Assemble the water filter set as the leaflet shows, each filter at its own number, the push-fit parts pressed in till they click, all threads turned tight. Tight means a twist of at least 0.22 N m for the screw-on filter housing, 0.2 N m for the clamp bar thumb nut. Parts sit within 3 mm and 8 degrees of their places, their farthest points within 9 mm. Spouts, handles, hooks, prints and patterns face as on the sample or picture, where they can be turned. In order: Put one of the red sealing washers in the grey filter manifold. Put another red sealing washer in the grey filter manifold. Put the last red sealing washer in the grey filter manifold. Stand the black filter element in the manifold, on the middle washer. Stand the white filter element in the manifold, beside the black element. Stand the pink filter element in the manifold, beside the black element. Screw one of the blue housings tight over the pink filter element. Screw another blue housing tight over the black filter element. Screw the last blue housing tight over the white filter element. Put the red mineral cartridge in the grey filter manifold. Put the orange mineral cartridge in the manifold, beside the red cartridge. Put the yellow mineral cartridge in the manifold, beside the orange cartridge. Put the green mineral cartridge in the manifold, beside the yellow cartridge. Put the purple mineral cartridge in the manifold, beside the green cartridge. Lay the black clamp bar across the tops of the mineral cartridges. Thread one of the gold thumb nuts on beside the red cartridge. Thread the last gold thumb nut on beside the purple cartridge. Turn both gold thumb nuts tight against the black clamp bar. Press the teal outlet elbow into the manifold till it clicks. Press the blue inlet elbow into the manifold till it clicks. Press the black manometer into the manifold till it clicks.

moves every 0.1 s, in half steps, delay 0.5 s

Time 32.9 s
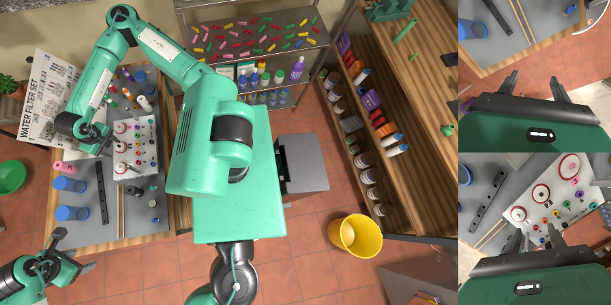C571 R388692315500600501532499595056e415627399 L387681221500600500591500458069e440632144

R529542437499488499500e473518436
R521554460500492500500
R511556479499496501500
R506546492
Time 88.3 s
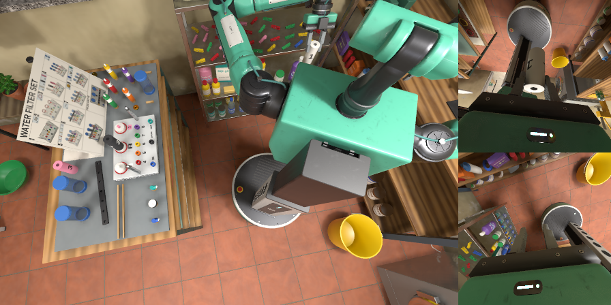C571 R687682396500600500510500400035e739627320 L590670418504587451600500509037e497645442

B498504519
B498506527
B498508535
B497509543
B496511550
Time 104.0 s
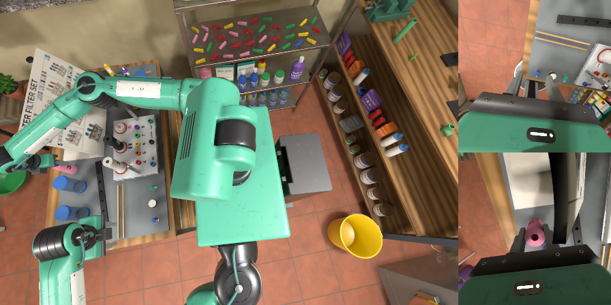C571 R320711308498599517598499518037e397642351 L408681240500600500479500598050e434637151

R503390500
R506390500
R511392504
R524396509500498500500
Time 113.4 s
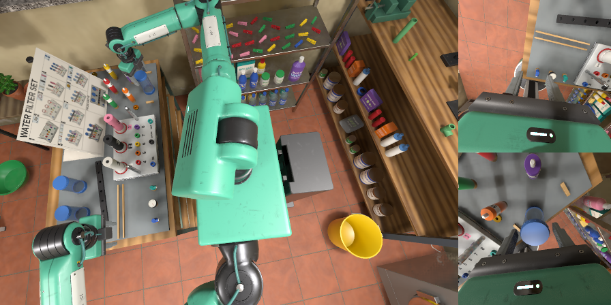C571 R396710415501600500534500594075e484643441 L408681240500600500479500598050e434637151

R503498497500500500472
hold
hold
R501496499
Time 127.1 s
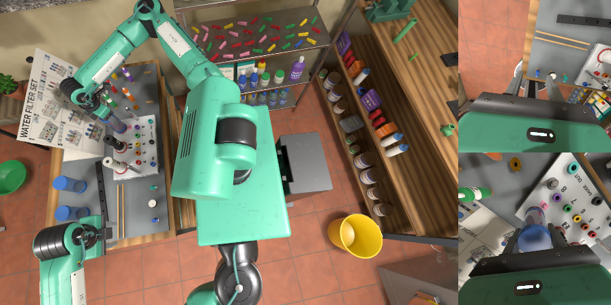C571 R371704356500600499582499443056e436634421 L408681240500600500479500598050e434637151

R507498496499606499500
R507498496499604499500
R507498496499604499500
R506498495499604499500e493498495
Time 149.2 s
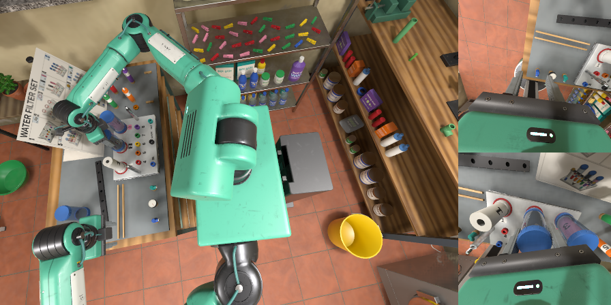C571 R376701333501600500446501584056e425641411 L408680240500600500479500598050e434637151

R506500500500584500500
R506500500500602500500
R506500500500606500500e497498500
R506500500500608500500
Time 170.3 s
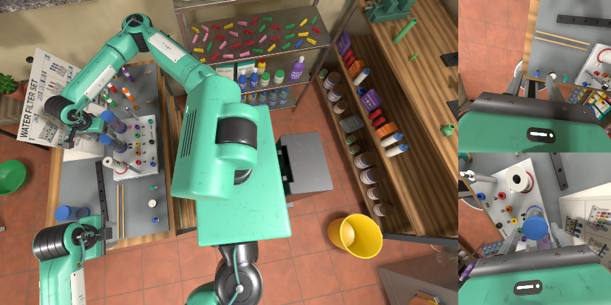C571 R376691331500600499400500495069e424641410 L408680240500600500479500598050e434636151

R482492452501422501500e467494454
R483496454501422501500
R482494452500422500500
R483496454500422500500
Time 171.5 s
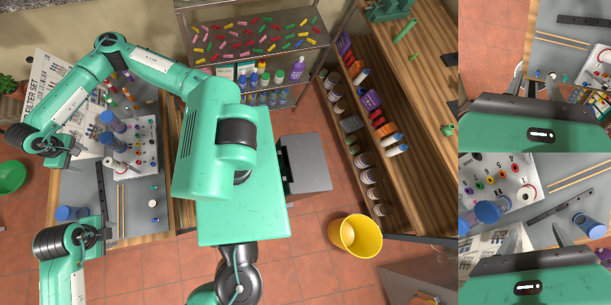C571 R364685304500600500507500400075e407638386 L408680240500600500479500598050e434636151

R482502455499422501500
R482502455500424500500
R483504454501422501500
R484504455500422503500
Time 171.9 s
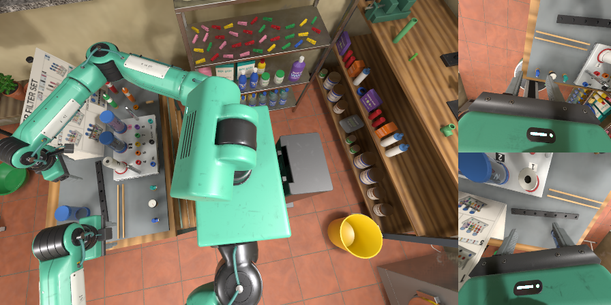C571 R359685294500600500561500421075e403638376 L408681240500600500479500598050e434636151

R484504455499422501500
R483504456500422500500
R483506456500422500500
R483508456500422500500
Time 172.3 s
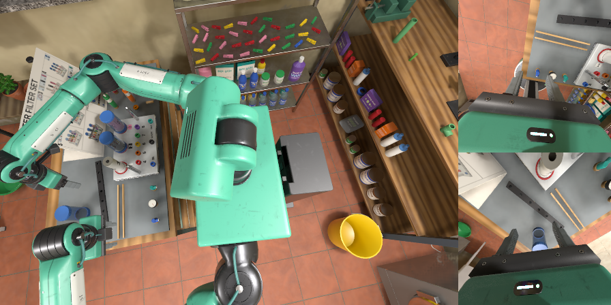C571 R355686284500600500595500468075e400639366 L408681240500600500479500598050e434636151

R483510454500422500500
R484512455500422500500
R484516458499426501500
R485520462499430501500
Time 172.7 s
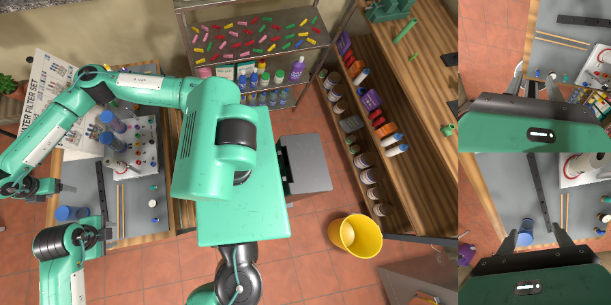C571 R350687274500600500597500526075e397639355 L408681240500600500479500598050e434636151

R489524472501446501500
R493526480501462501500
R498524489499478501500
R500518497
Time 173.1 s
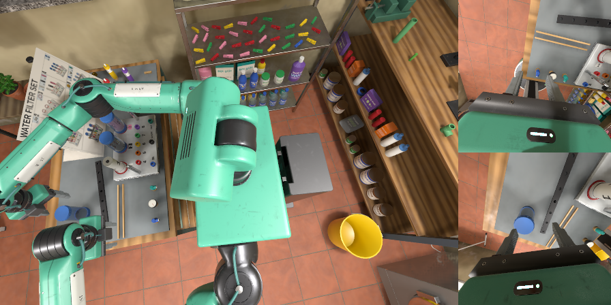C571 R346690264501600500567500575075e397640343 L408681239500600500479500598050e434636151

R503508503500498500500
hold
hold
R501498501
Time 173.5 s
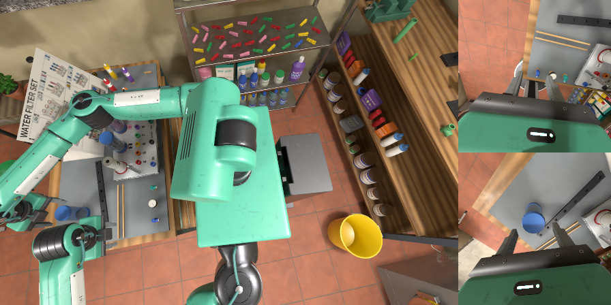C571 R343696257501600500534500594075e397643333 L408681239500600500479500598050e434636151

hold
R503504503
R500526503
R498548504
R500558503
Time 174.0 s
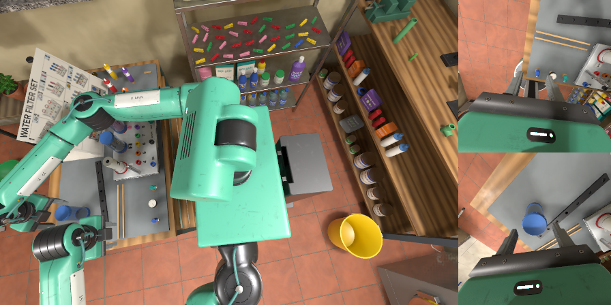C571 R343698257501600500533500594075e397644333 L408681239500600500479500598050e434636151

R501552501
R504538502
R504524502
R503510503
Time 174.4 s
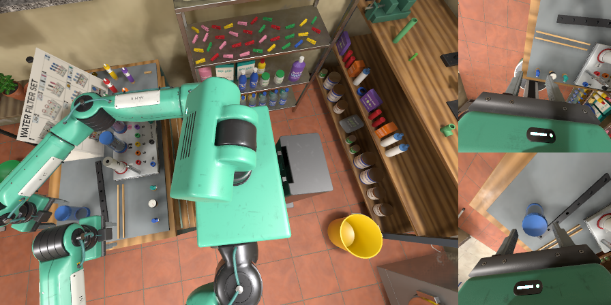C571 R343700257501600500534500594075e397645333 L408681239500600500479500598050e434636151

hold
hold
R503498503499500501472
hold
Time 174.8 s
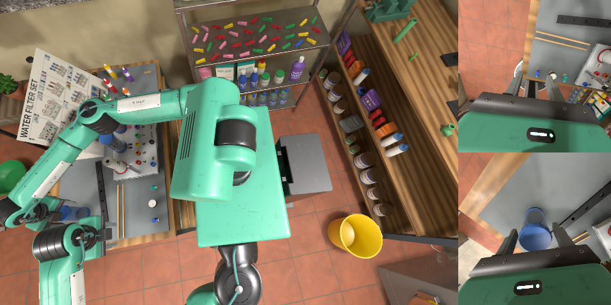C571 R342711257501600500534500594075e397651332 L408681239500600500479500598050e434636151

R503498503500500500500
hold
R503494503
R505480506500498500500
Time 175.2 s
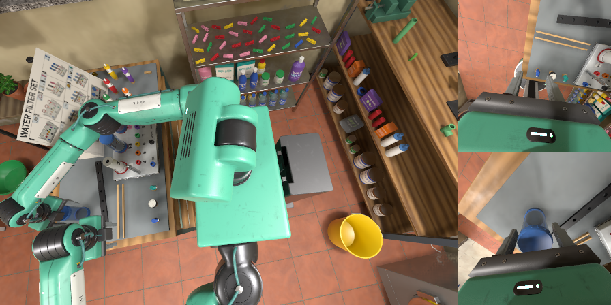C571 R342713257501600500534500594074e397652332 L408681239500600500479500598050e434636151

R511460512500494500500
R520438525500488500500
R529424539500482500500
R537420550500476500500
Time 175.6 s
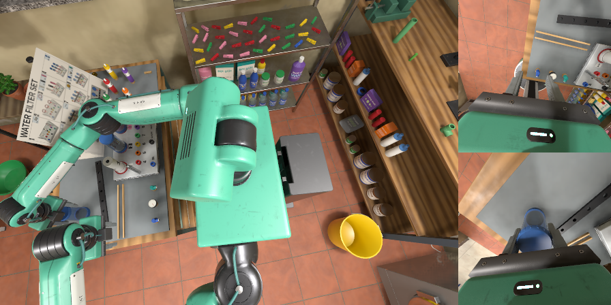C571 R343713258500600500534500594056e397652333 L408681239500600500479500598050e434636151

R545428559500470500500
R549434564499468499500
R551436567499466499500
R552442568501466499500
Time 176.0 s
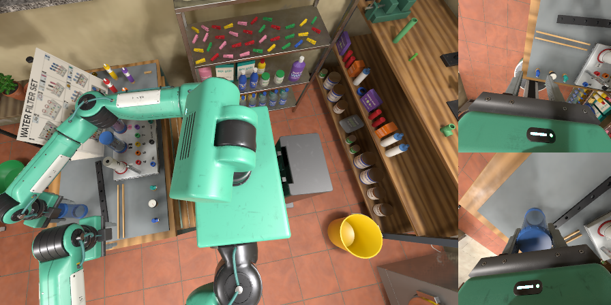C571 R346701262500600500525500597056e397646341 L408681239500600500479500598050e434636151

R554444570501464499500
R552450568500464500500
R552454568500464500500
R552460568500464497500
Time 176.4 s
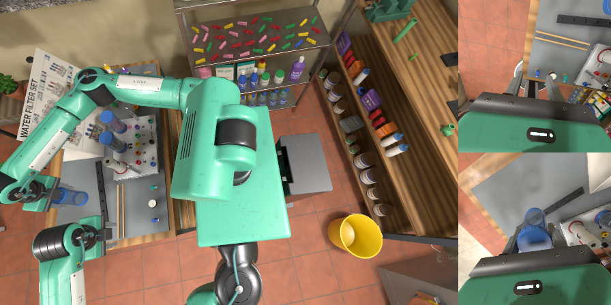C571 R355689273500600499505501600056e397640354 L408681239500600500479500598050e434636151

R552466568500464497500
R550476565500466500500
R545488559500470500500
R534504545501478499500
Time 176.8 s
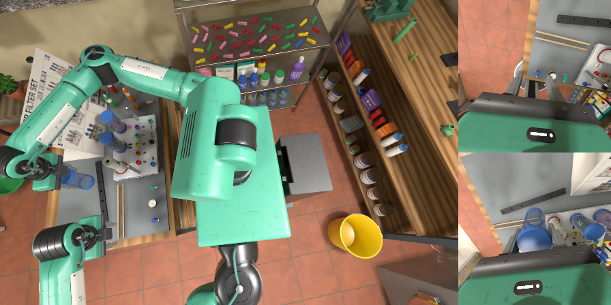C571 R366678288499600499479500598056e401635371 L408681240500600500479500598050e434636151

R524518530501486499500
R513520515500492500500
R507516505500496500500
R503508500
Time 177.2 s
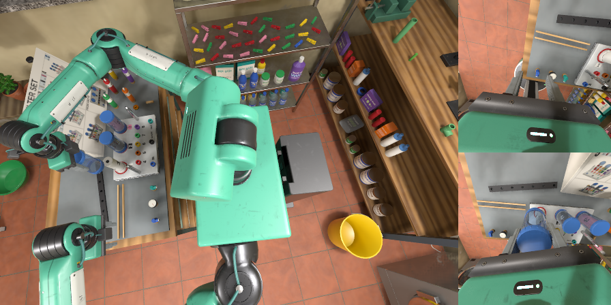C571 R378672303500600499452501588056e409634389 L408680240500600500479500598050e434636151

hold
hold
hold
hold
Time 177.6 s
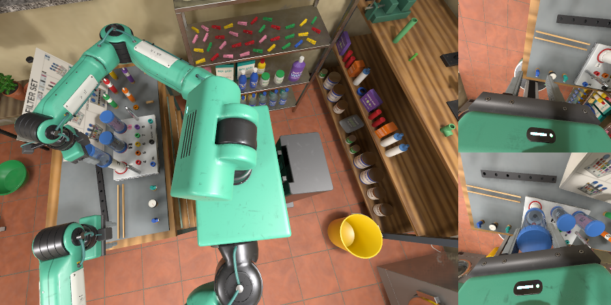C571 R381675308500600499446501584056e411636393 L408681240500600500479500598050e434636151

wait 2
R503502500
R504512502e500502500
R504542502e500512500
R503568500
R503582500
R501578501
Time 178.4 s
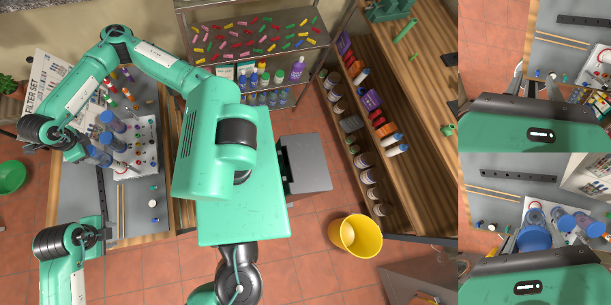C571 R380676308500600500446501584056e411636393 L408681240500600500479500598050e434636151

R503562500
R503540500
R504524499
R503518500
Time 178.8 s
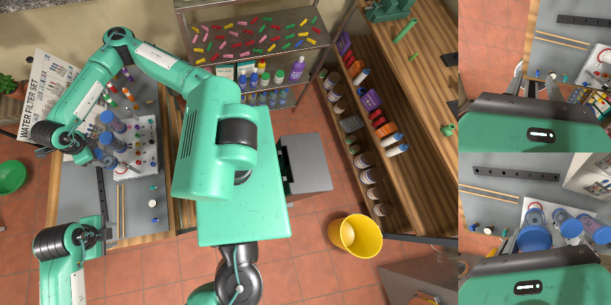C571 R381690308500600500446501584056e412642394 L408681240500600500479500598050e434636151

R503516500
R503514500
R503508500
R503502500500506500500
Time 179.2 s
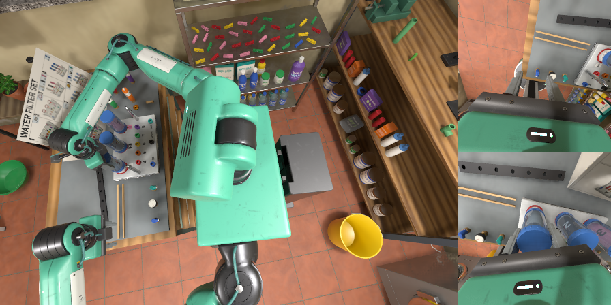C571 R381700308500600500446501584056e412646395 L408681240500600500479500598050e434636151

R504498502501546501500
R503500500503586500500
R503500500503606500500
R503500500501610499500e496502493
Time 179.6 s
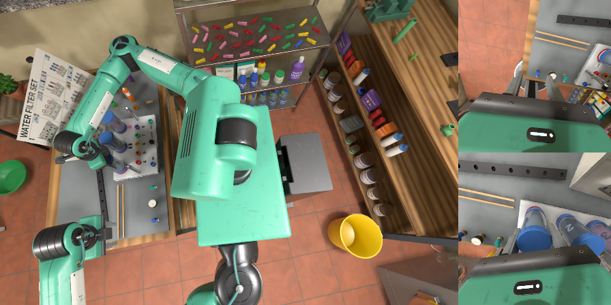C571 R380704308500600499446501584057e412648395 L408681240500600500479500598050e434636151

R503500500501610499500
R501500501501610499500
R501500501501608499500
R501500501501610499500
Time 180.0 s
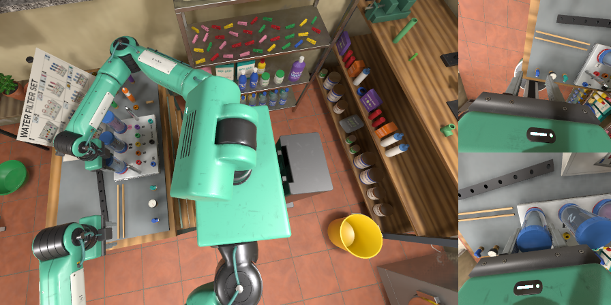C571 R380704308500600499496501600057e412650395 L408680240500600500479500598050e434636151

R501500501500610497500e496502493
R501500501500610497500
R501500501499608499500
R501500501499608499500
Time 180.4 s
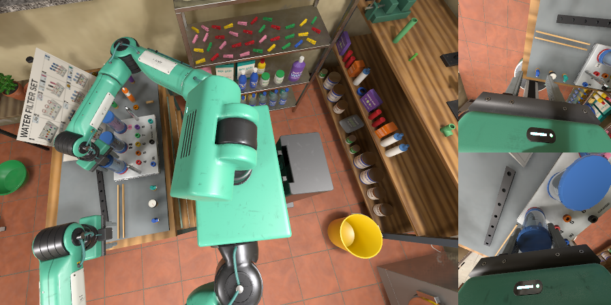C571 R380704308499600500570501571057e412651394 L408681240500600500479500598050e434636151

R501500501499610499500
R501500501499610499500e500504500
R503500503497610500500
R503500503497608500500
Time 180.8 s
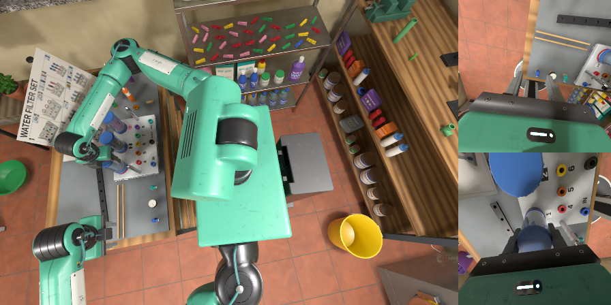C571 R380704308499600501600501507057e412651394 L408681240500600500479500598050e434636151

R503500503497610500500
R503500503497610500500
R503500503497610500500e503506503
R503500503497610500500
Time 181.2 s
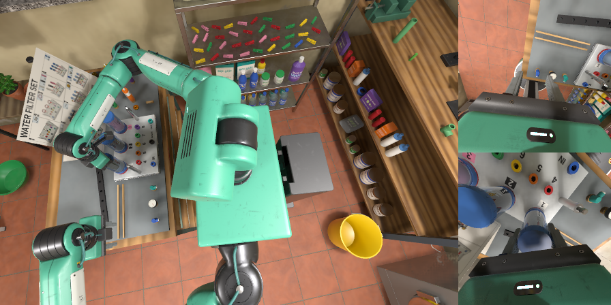C571 R380704308500600501566501425057e412652394 L408681239500600500479500598050e434636151

R503500503499608501500
R503500503499608501500
R503500503499612501500
R504500502499612501500e503506503
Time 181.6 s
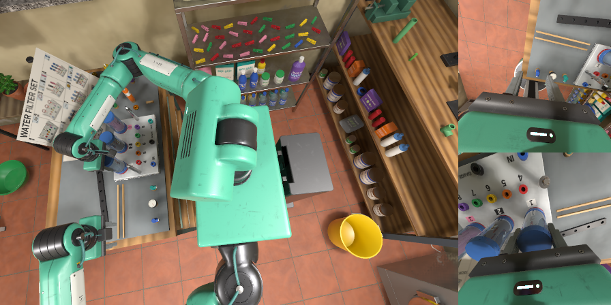C571 R380704308501600501501501400057e412654394 L408681239500600500479500598050e434636151

R504500502500610503500
R504500502500602503500
R504500502500564503500
hold
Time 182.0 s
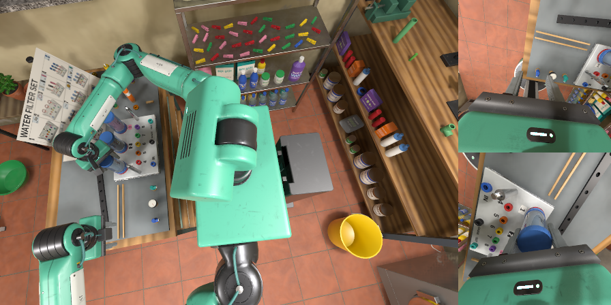C571 R380704308501600501428501431057e413656394 L408681239500600500479500598050e434636151

hold
hold
R503498500500500500500
hold
